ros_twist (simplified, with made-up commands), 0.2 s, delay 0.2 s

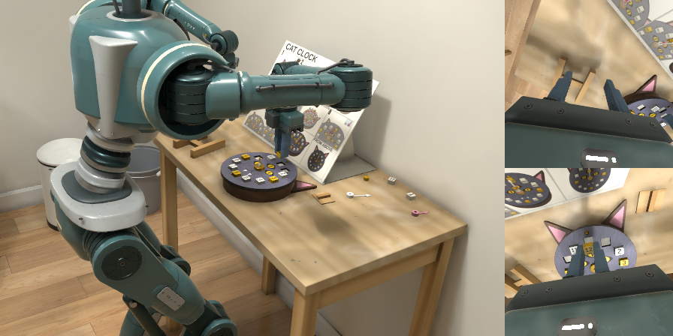R 403 -41 863, 0 0 -100, -1 -100 0, 17. L 367 214 879, -1 0 -100, 42 -91 0, 60. Base. Camera -382 -1105 1519, 48 74 -47, 85 -53 4

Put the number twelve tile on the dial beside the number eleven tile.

right_twist: {linear: {x: 0.004, y: -0.003, z: -0.058}, angular: {x: 0.00, y: 0.00, z: 0.00}}
right_gripper: {position: 0.010}
left_twist: {linear: {x: 0.000, y: 0.000, z: 0.000}, angular: {x: 0.00, y: 0.00, z: 0.00}}
left_gripper: {position: 0.060}
cmd_vel: {linear: {x: 0.000, y: 0.000}, angular: {z: 0.00}}
